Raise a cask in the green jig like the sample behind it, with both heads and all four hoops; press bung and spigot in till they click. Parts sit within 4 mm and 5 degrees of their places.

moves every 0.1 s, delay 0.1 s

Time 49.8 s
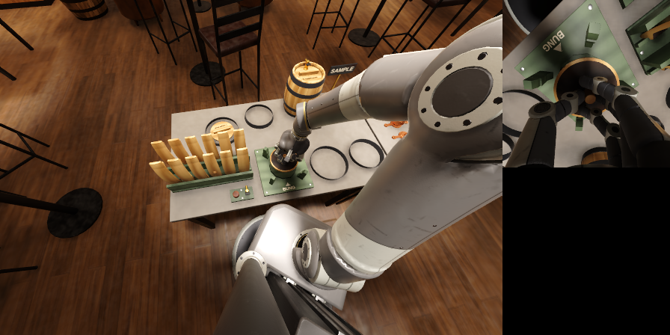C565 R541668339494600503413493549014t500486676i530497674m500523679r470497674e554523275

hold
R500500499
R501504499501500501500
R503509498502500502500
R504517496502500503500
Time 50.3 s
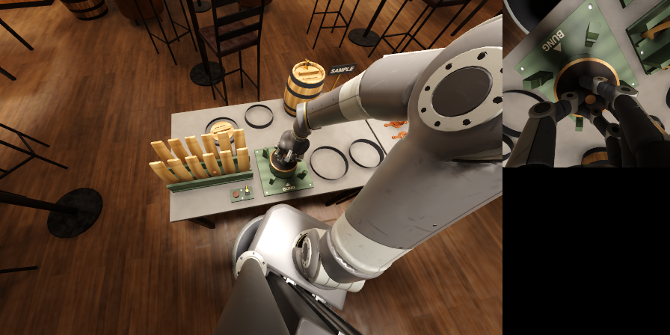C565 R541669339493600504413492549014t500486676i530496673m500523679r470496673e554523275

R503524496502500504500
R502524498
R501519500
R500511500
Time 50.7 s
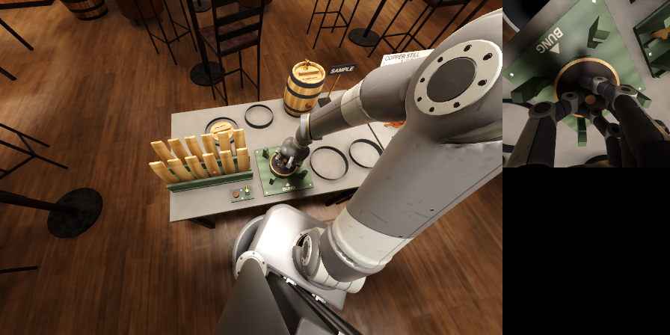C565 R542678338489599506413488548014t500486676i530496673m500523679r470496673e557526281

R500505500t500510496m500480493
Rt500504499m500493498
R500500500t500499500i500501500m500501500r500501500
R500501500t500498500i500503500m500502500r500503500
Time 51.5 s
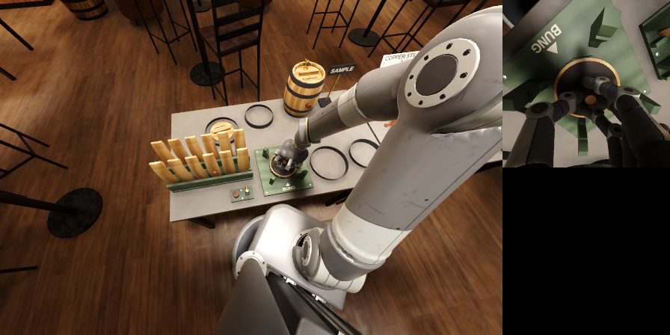C565 R542682338489599506413488548022t500483675i530501674m500528679r470501674e558528285

Rt500479500i500525503m500509499r500525503
Rt500481500i500516502m500502500r500516502
Rt500485500i500508501m500496500r500508501
R501500499m500494500
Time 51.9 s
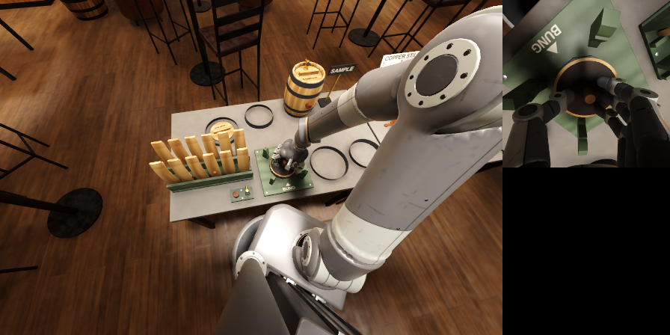C565 R542682338489599506413488548049t500465675i530528678m500537678r470528678e558528284

R501495500499500498500t500492501
R502489501498500496500t500496501
R509479502497502495500t500506501i500501500r500501500
R520473503496505494500t500509501
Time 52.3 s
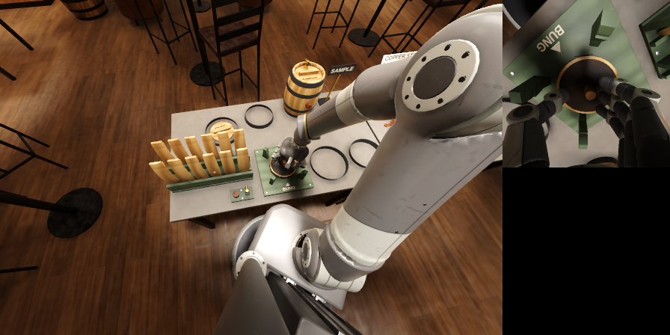C565 R543678338493600504413492549053t500456675i530531678m500532678r470531678e556527283

R535473506497508495500t500509500
R547476509498511497500
R556484510498513498500
R560491510499514499500
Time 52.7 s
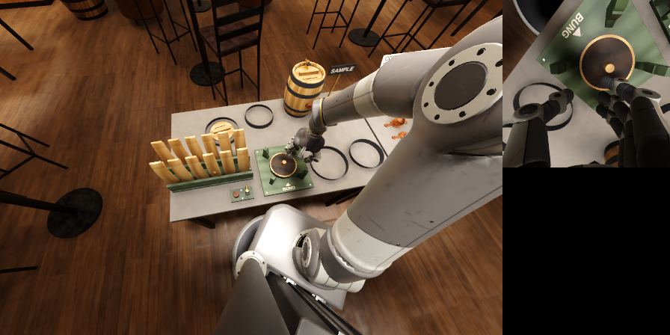C565 R560667341499600501421499561044t500465676i530531678m500532678r470531678e556524276

R561497511500514500500
R562499511500514500500
R562500510500514499500
R562500510500514499500
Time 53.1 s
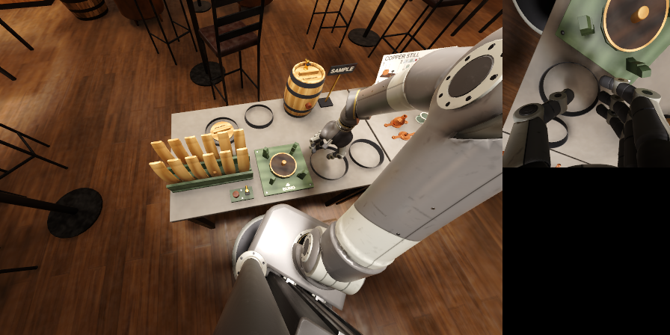C565 R588665346499600500436499577043t500466676i530531678m500532678r470531678e564526279

R561502510500513499500
R562505511500513499500
R561509511500514499500
R559513510501514500500
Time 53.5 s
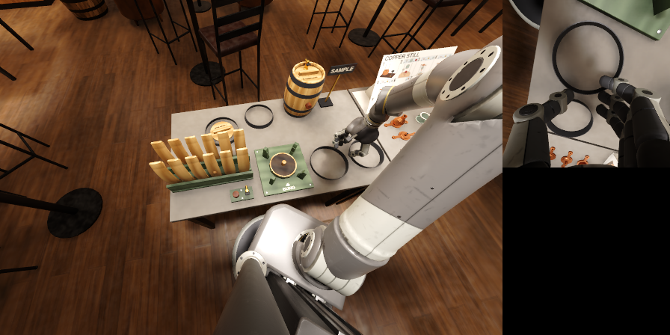C565 R615667351500600499453500588043t500466676i530531678m500532678r470531678e574532286

R559517510501513499500e527526522
R558519510500513499500
R552519509500512499500
R546516507501510499500
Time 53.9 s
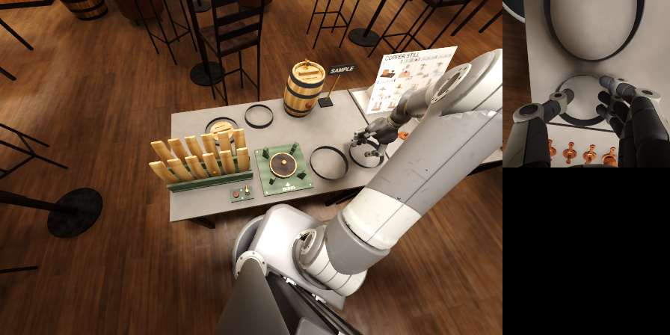C565 R641674355499600499472501596043t500466676i530531678m500532678r470531678e587544296

R533511505501507499500
R519507504501505499500
R508503503
hold
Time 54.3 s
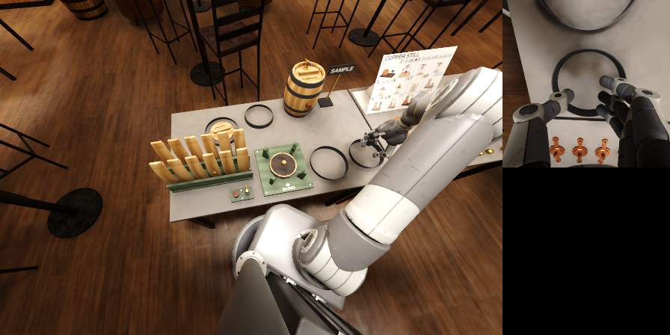C565 R653679357500600500482500598043t500466676i530531678m500532678r470531678e596553300

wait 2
R500500500
hold
Rt500497501i500504501m500503501r500504501
Rt500477504i500524503m500523503r500524503
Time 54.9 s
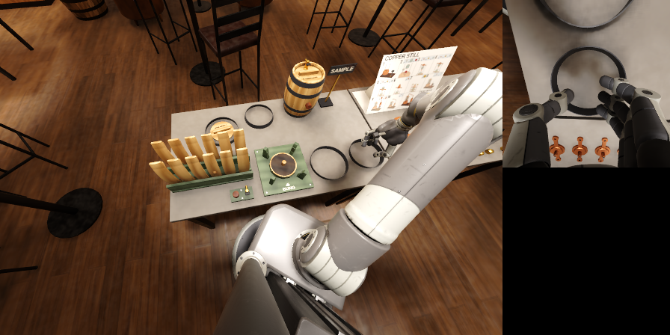C565 R654679357500600500482500598043t500466676i530531678m500532678r470531678e596553300

Rt500445499i500550499m500550499r500550499
Rt500427486i500565491m500565491r500565491
Rt500436478i500558484m500563480r500558484
Rt500459479i500543480m500542480r500543480
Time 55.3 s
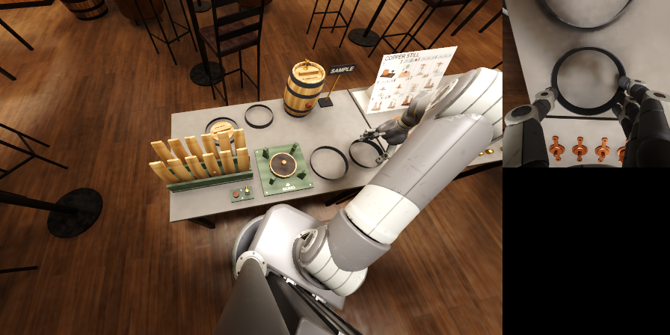C565 R654679357500600500482500598130t500423678i530576679m500576680r470576679e596553300

Ri500523486r500523486
hold
Rt500495496m500503498
Rt500496497
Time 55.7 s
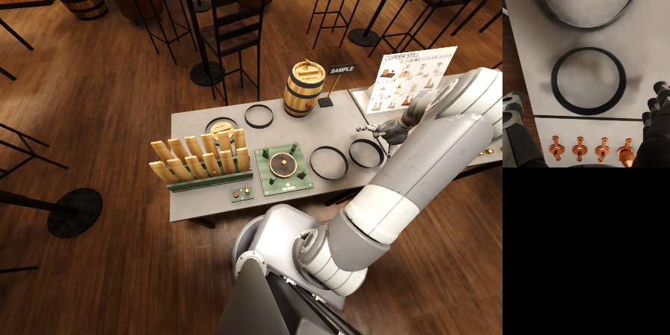C565 R654679357500600500482500598152t500384659i530617661m500617661r470617661e596553300

R500502501t500504504i500491505m500494503r500492505
R500505502t500506505i500488507m500490506r500488507
R500512503t500507506i500494503m500494503
R500520503501500501500t500506505i500496503m500495504r500497502
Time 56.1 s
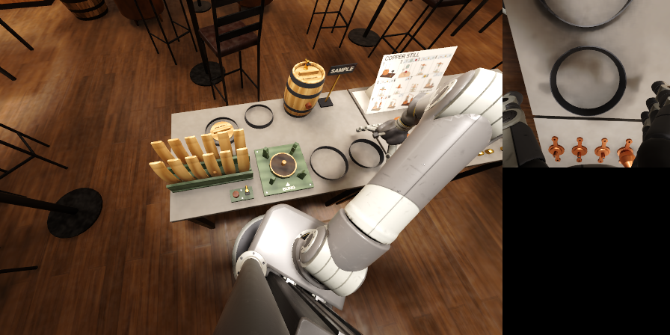C565 R654680358500600500482500598152t500384659i530611664m500613663r470612664e596554301

R500523503t500505504i500498502m500496503r500498502
R500521502t500502501i500499501m500499501r500499500
R499516501t500507504i500496502m500496502r500495503
R500511500t500504504i500495504m500495504r500495504
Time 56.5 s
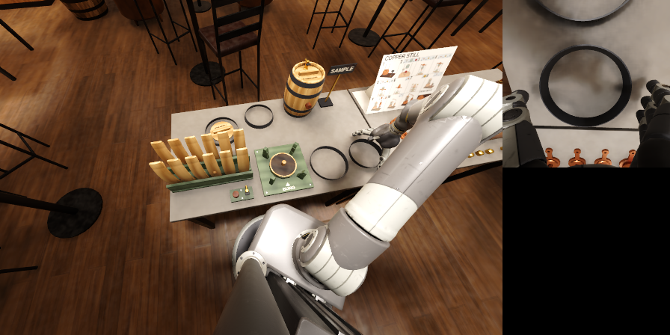C565 R654689359499600501482499598152t500390664i530608667m500608667r470607667e599559303

R501505500t500502502r500497502
Rt500502502i500497503m500496503r500497503
R500500500t500507504i500495503m500495503r500496503
Rt500505504i500494504m500495504
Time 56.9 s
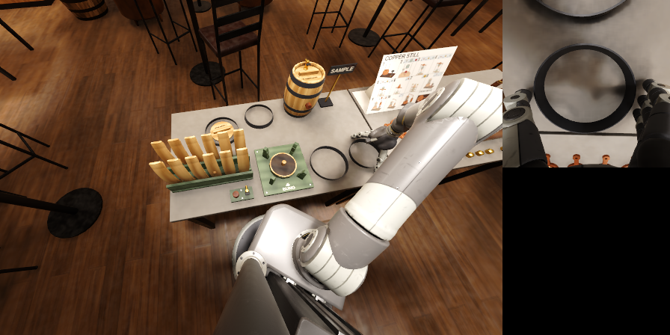C565 R654692359499600501482499598152t500393667i530603670m500603670r470603670e600561304

Rt500504503i500494503m500496503r500495503
Rt500500501i500495503m500495503r500495503
Rt500499499i500495503m500493504r500495503
Ri500497502m500497501
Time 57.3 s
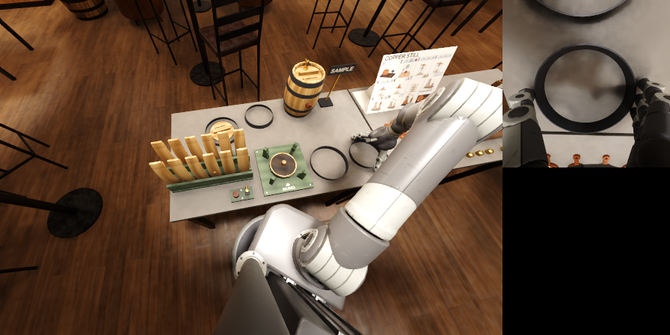C565 R654692359499600501482499598152t500397670i530597674m500598674r470598674e600561304

Ri500496502m500499500r500496502
Ri500496503r500496503
Ri500496502r500496502
Ri500496502m500501500r500496502
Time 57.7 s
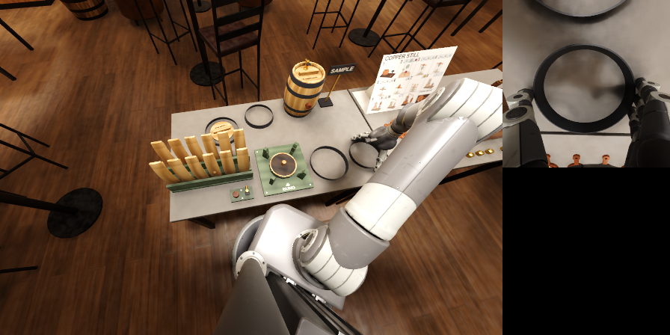C565 R654692359499600501482499598152t500395669i530593677m500597674r470593677e600561304

Rt500503502i500497501m500500501r500498501
Rt500511506i500494502m500495502r500494502
Rt500520509i500490504m500490504r500490504
Rt500523510i500488504m500489504r500487504
R500499500i500488504
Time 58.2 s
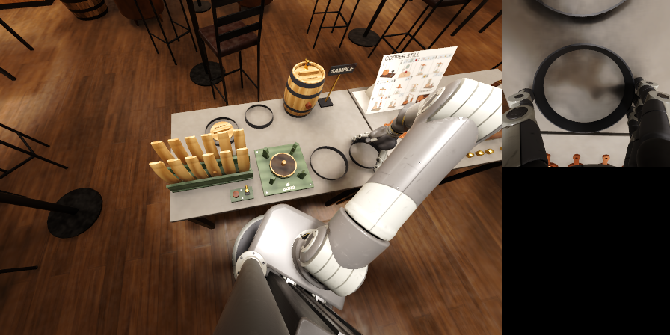C565 R654692359500600501482499598152t500398670i530591678m500595675r470591678e600561304

R500496500t500522509i500486504m500489504r500486504
R498491500
R494484499500500499500
R486477498499500499500
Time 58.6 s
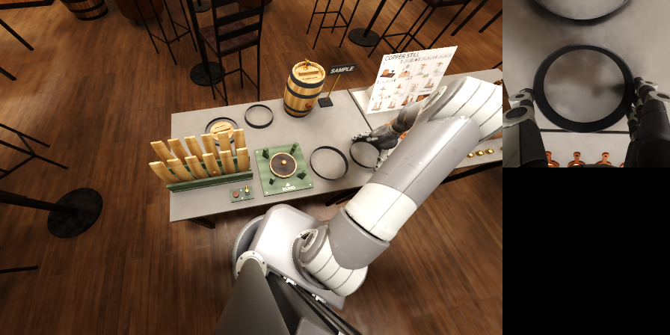C565 R653689359500600501482499598152t500397670i530589678m500594675r470590678e599560304

R474472496
R464467494
R456465492
R450464491
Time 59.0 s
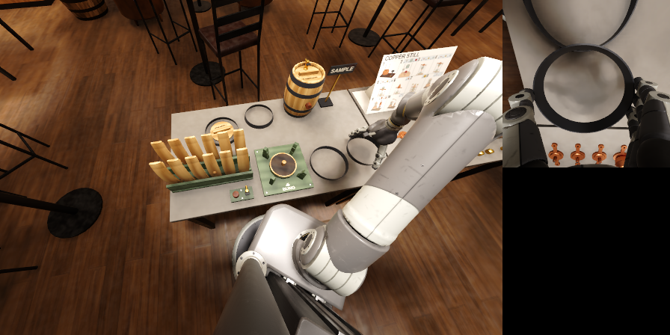C565 R641677357501600500482500598152t500397670i530589678m500594675r470590678e590549299

R448464491
R447467491
R445474490
R443481490
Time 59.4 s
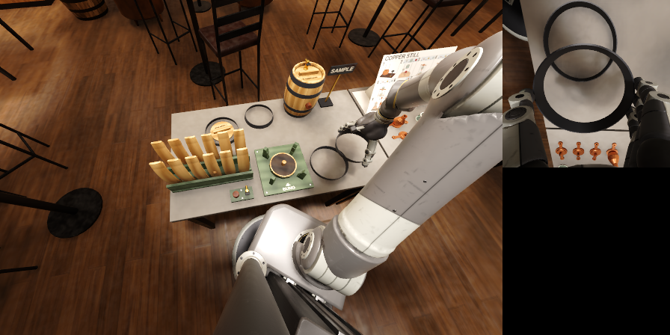C565 R618662353501600501482499598152t500397670i530589678m500594675r470590678e575534289

R440489490
R438495490
R437498490
R437500489
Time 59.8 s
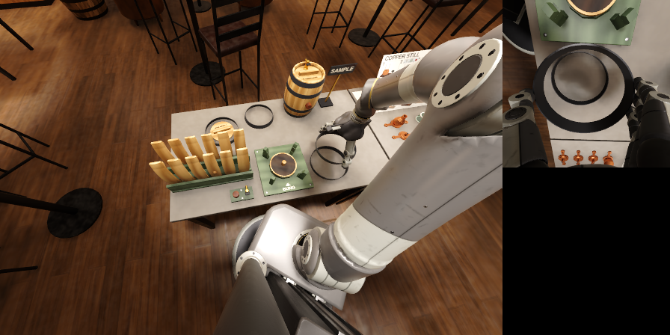C565 R591658348501600500482500598152t500397670i530589678m500594675r470590678e563526279

R438500489
R439502489
R440507489
R442512490
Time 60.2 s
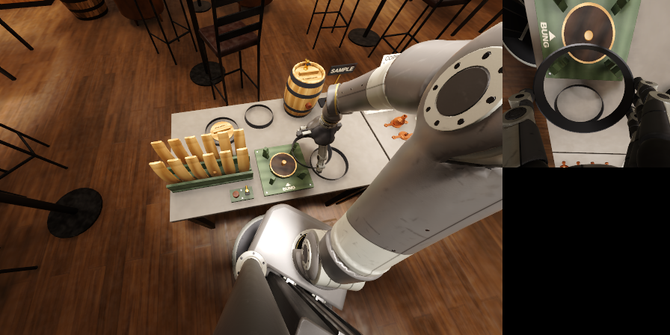C565 R564659343501600500482500598152t500397670i530589678m500594675r470590678e554522272

R450516492
R460517493501500501500
R473513494
R485507497
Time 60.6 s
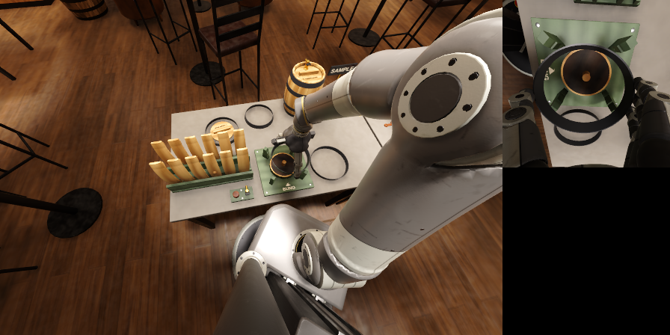C565 R543666339501600501482500598152t500397670i530589678m500594675r470590678e548523273

R494503499
hold
hold
R500504500500499501500
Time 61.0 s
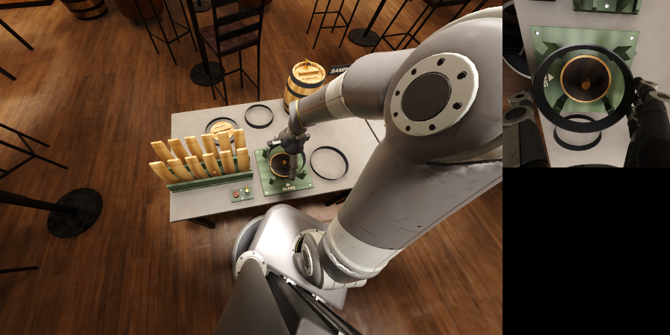C565 R541667339500600501482499598152t500397670i530589678m500594675r470590678e547523274

R499510501
R500519502e496507517
R499525502
R500529501
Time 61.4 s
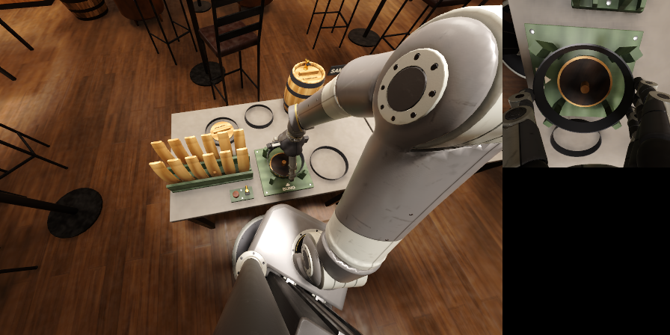C565 R540674340500600501481499598152t500397670i530589678m500594675r470590678e546525279

R500529500500500501500
R500524500
R500518500
R500510499
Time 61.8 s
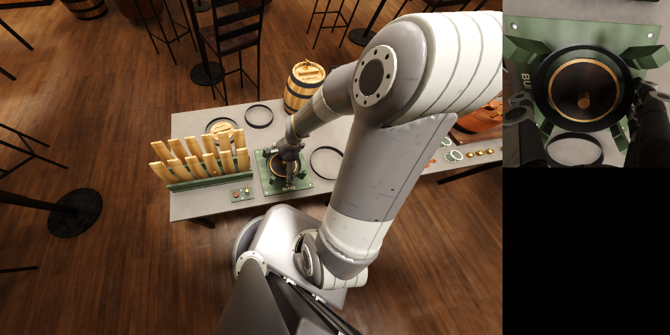C565 R540685340499600500481500598152t500397670i530589678m500594675r470590678e546530289

R500505500t500516507i500491503m500492503r500491503
R500502500t500505503i500497501m500497501r500497501
R500501500t500499500i500501500m500501500r500501500
Rt500498499i500502500m500503499r500502500
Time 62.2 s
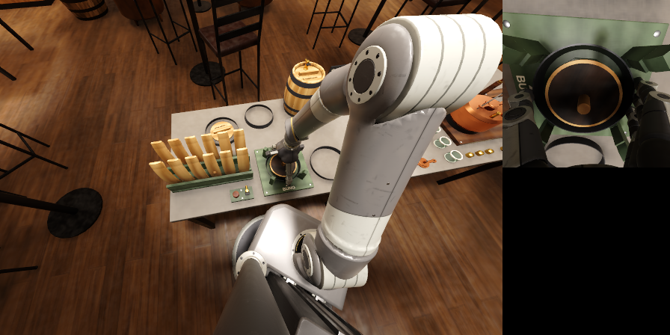C565 R540688340499600500481499598152t500396669i530589678m500594675r470590678e546532292

Rt500498499i500504499m500504498r500504499
Rt500497497i500504498m500504497r500504498
Rt500492493i500515490m500512491r500515490
Rt500494495m500509494r500513491
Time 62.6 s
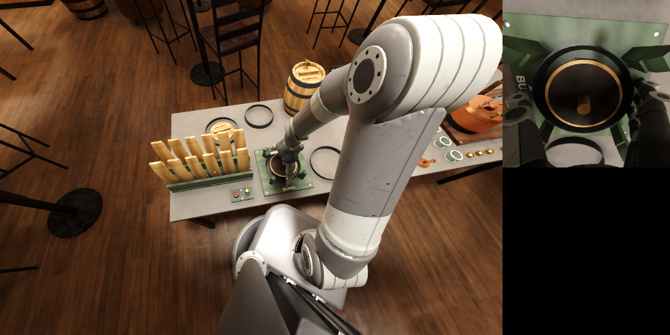C565 R540688340499600500481499598152t500393667i530594677m500599673r470594676e546532292

Rt500498498m500506496
Rt500501501
hold
R501499500
R501493500t500501501
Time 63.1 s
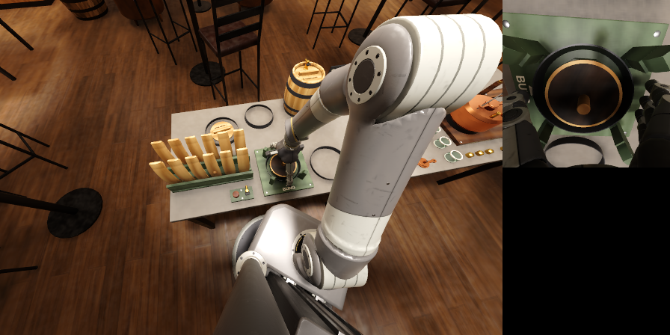C565 R540688340499600501481499598152t500390664i530607668m500606668r470606668e546532292

R502486500t500497497i500504496m500505496r500505496
R508474500t500492493i500509494m500510494r500510494
R515463501499500499500m500509494r500509494
R526460502
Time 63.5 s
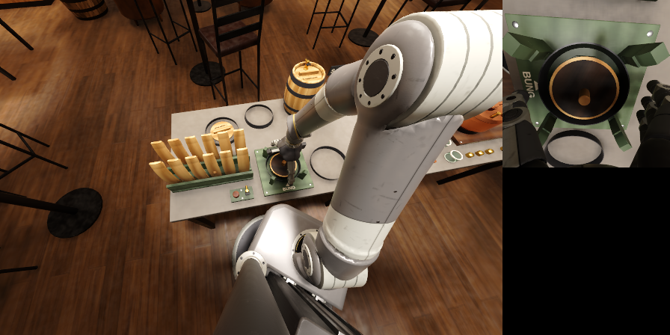C565 R542681340499600501481499598152t500388663i530610665m500610665r470610665e547529287

R537465503
R548476504
R554488505
R557499505
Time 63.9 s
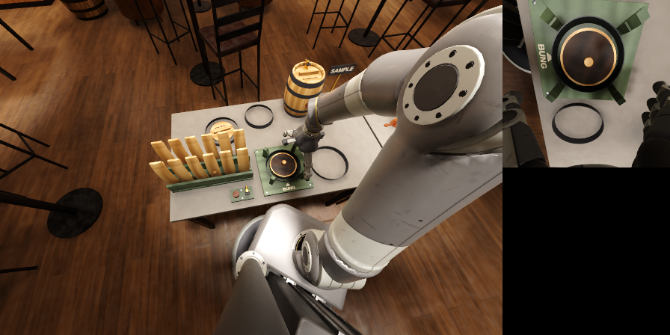C565 R557667341499600500481500598152t500383658i530615662m500616662r470616661e552524276

R559508505
R556518505
R552526504
R545529504
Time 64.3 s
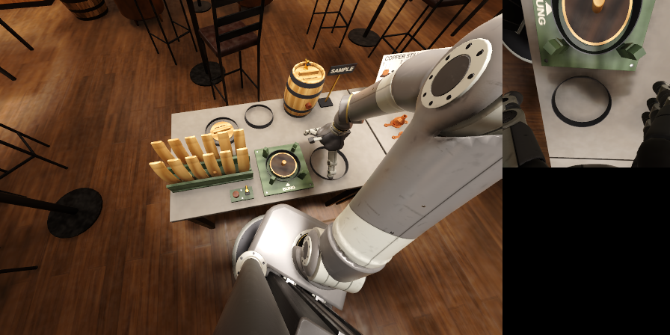C565 R582670344499600499481500598152t500383658i530615662m500616662r470616661e561527282

R538528503
R526521502
R515512501
R506505501
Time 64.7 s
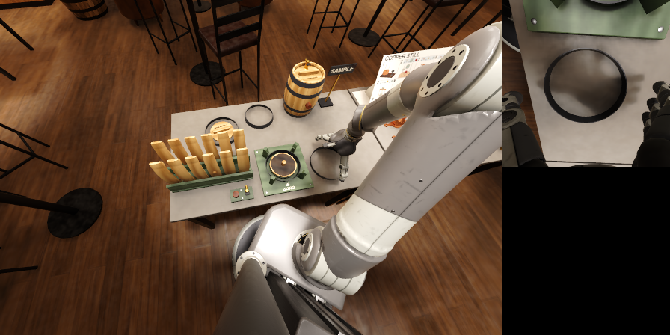C565 R599681345499600499481501598152t500383658i530615662m500616662r470616661e572534291

hold
hold
hold
R500503500501500500500
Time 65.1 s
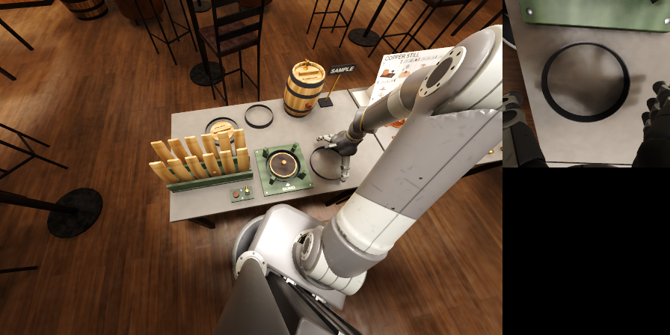C565 R601683345499600500481500598152t500383658i530615662m500616662r470616661e573535292

R501508500
R502515500501500500500
R502519500502501499500
R501519500
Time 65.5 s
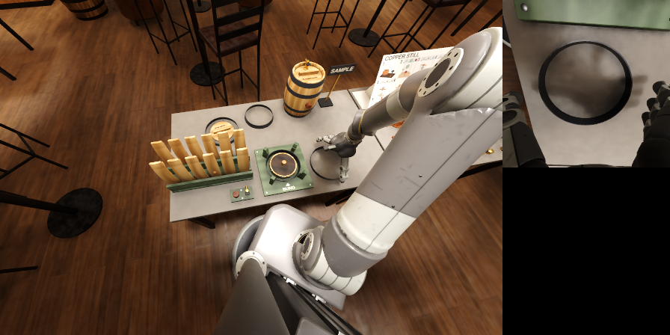C565 R601686345499600501481499598152t500383658i530615662m500616662r470616661e574537294

R500516500t500505505i500496502m500495503r500495503
R500511500t500506505i500495502m500494503r500494503e501506508
R500506500t500507505i500495502m500495503r500495503e499503505
Rt500508506i500495503m500496503r500496503e500501502
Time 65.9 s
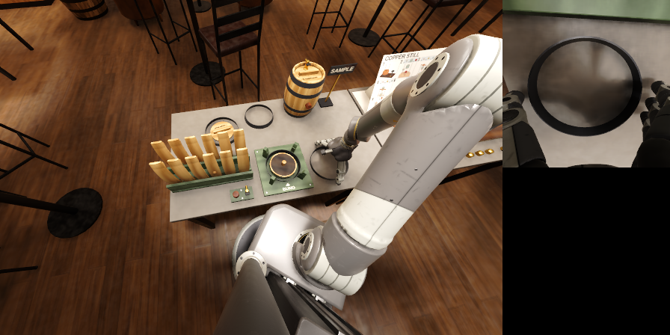C565 R602693345500600502482498598152t500385661i530612663m500612664r470612663e576540298

Rt500505504i500496504m500496504r500495504
Rt500499499m500495504r500495504
Ri500496503m500494504r500494504
Ri500494504m500499500r500495504
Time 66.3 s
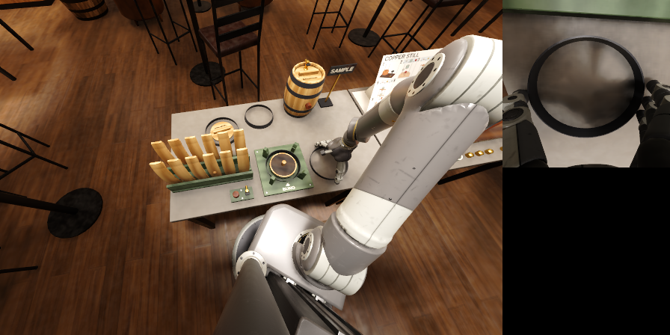C565 R602694345500600502482498598152t500390665i530608667m500608667r470607667e576541299

Ri500494504r500495504
Rt500499499r500495503
Rt500499499i500496503r500499500
Rt500502501i500499500m500498501r500497501
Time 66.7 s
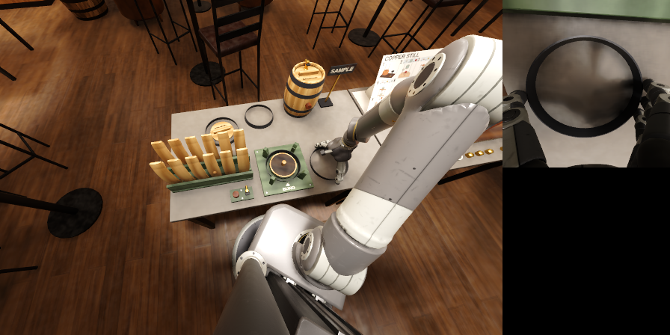C565 R602694345500600502482498598152t500387662i530602671m500607667r470602671e576541298

R500499499t500510506i500496501m500494503r500494503
R500497499t500517510i500491504m500490505r500489505
R500492500499500500500t500518510i500490505m500490505r500488506
R498485500
R494473500499500500500m500492504
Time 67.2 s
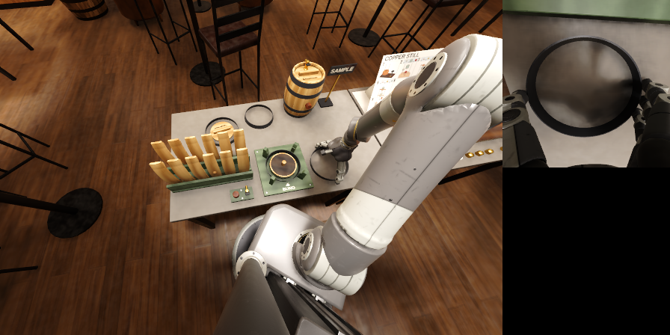C565 R601693345500600502482498598152t500390664i530600672m500604669r470600672e575540298

R489463499i500491504
R482456498499500501500
R474455497
R464463497
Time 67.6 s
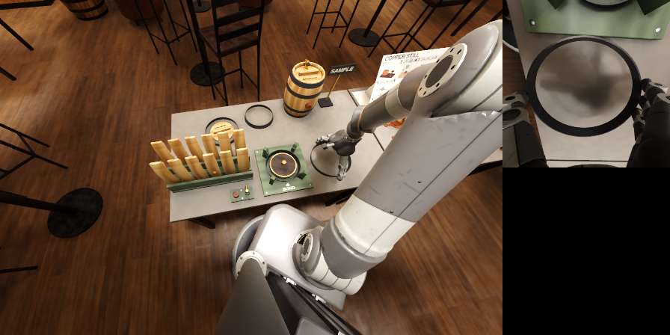C565 R596678345500600501482499598152t500390664i530600672m500604669r470600672e569532288

R454475496
R446487495
R440495494
R437500493500499500500
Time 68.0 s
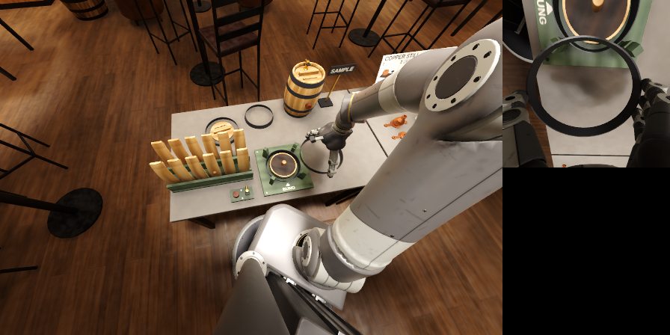C565 R577666343500600501482499598152t500390664i530600672m500604669r470600672e558525277

R438502493
R444503494t500516508i500490504
R453504495501500501500
R467504496
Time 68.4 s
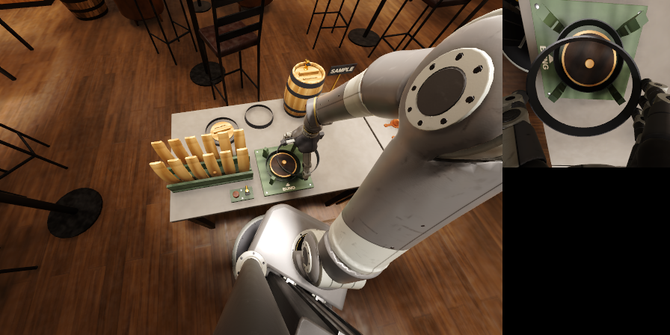C565 R551666340500600501482499598152t500390664i530600672m500604669r470600672e550523274

R481503498
R492501500
hold
R500499500
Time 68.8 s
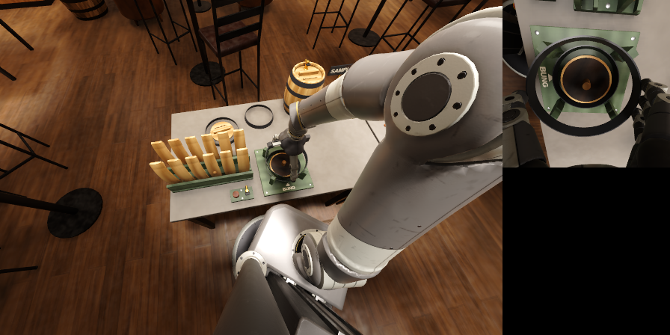C565 R540668339500600502482499598152t500390663i530599672m500604669r470600672e547523274

hold
R500500500
R500503501
R500506501501500500500
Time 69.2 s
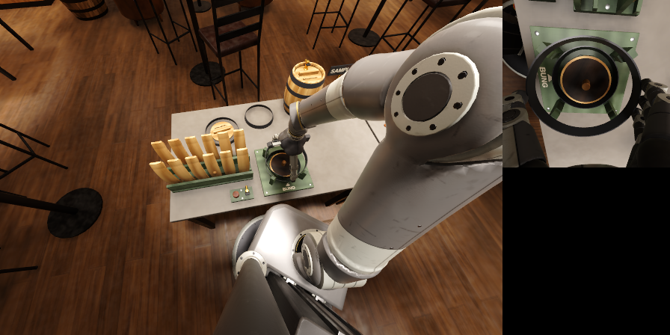C565 R540668339500600502482498598152t500390663i530599672m500604669r470600672e547523274

R500510502
R500513501t500515509i500489505r500490504
R500513501
R500510500
